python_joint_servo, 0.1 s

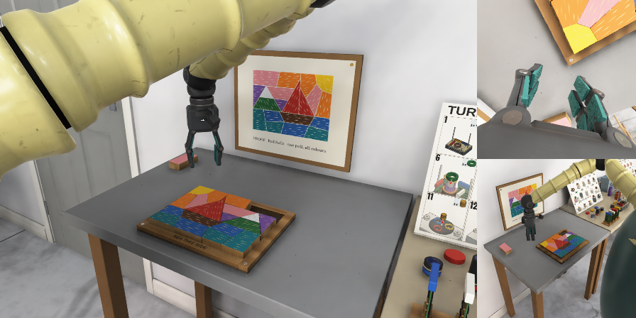R joints 113 27 54 99 -71 -64 20, 754 -67 85, 0 0 -100, -66 75 0, 60. Torso joints 653. Base. Camera 0 -597 455, 81 45 -38, 49 -87 -1
arm.servo_j([1.980, 0.470, 0.940, 1.734, -1.241, -1.109, 0.351])
arm.gripper.move(0.060)
torso.move(0.653)
base.move(0.000, 0.000, 0.000)

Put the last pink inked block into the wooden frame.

arm.servo_j([1.963, 0.358, 0.940, 1.617, -1.179, -1.098, 0.650])
